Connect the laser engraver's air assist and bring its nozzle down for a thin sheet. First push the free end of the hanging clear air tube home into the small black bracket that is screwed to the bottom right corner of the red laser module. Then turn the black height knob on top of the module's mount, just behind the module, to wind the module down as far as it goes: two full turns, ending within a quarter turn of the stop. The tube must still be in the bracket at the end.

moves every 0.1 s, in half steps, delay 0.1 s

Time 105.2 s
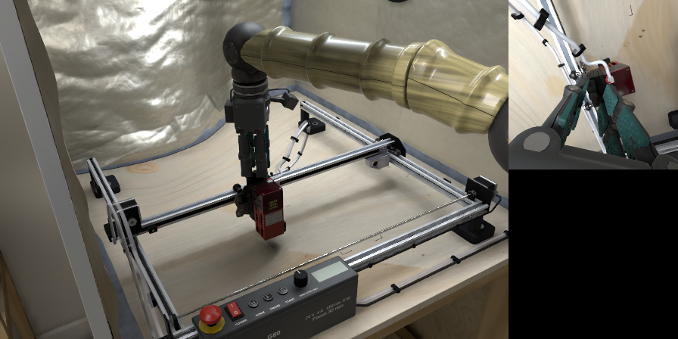C530 R496618459500600500504500400026e579564372

R500500500500392500500
R500500500498394500500
R500500500498394500500
R500500500500398502500
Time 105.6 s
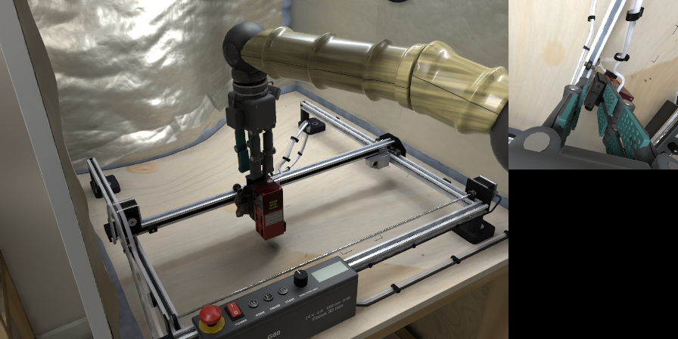C530 R496618459500600500575500434026e581565373

R500502498500424502500
R500504498500452500500
R498506500500476500500
R500502500500492500500
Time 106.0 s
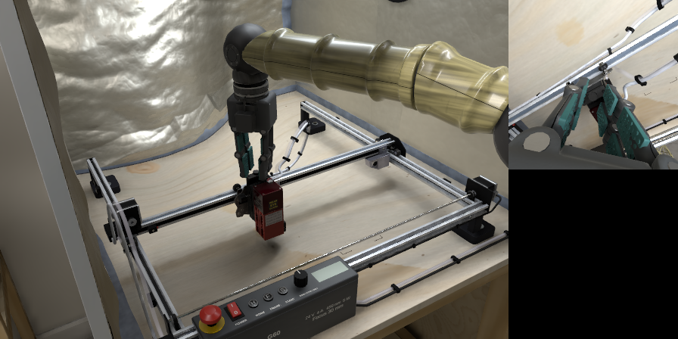C530 R496619459500600500595500470026e582565374

hold
hold
R498500500500500500474
hold
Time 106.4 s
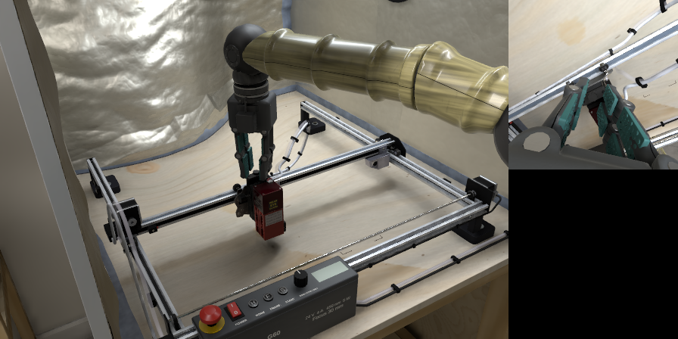C530 R496619459500600500596500471024e582565374

hold
hold
hold
hold
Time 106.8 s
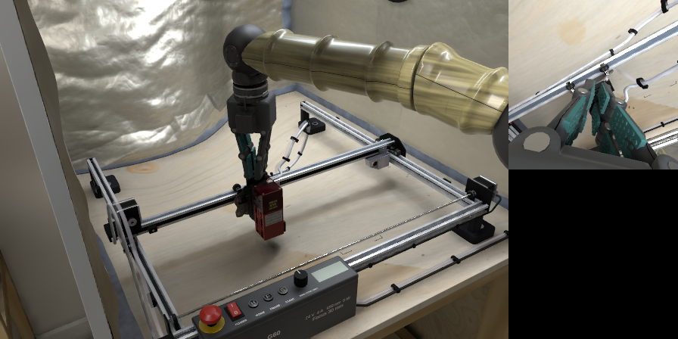C530 R496619459500600500596500471009e582565374

hold
R500498498500516500500
R500496498500536500500e502500502
R500496498500564500500
R500496498500588500500
